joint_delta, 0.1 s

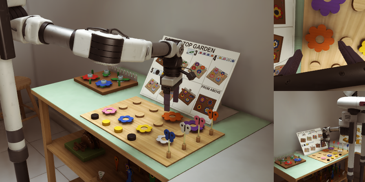R joints 82 83 -100 85 -97 79 -97, 680 -356 70, 0 -1 -100, -98 -21 0, 87. Torso joints 683. Base. Camera -360 -993 601, 73 57 -37, 61 -79 0

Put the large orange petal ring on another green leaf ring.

R499490490483491487488500 B500500500
